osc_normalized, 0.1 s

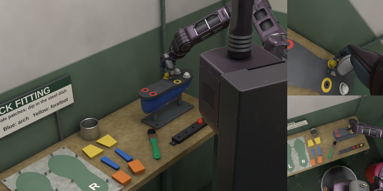R 564 -16 160, 0 -1 -100, 98 20 0, 18, tips 13 18 104, 13 60 105, 6 37 60, -8 33 52, -18 33 47. Base. Camera -838 569 959, 82 -28 -50, -35 -93 -5

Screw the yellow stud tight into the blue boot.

[0.000, 0.000, 0.000, 0.001, 0.001, 0.242, 0.55, 0.000, 0.000, 0.000, 0.000, 0.000, 0.000, 0.000, 0.000, 0.000, 0.000, 0.000, 0.006, -0.003, 0.000, 0.007, 0.000, 0.000, 0.000]
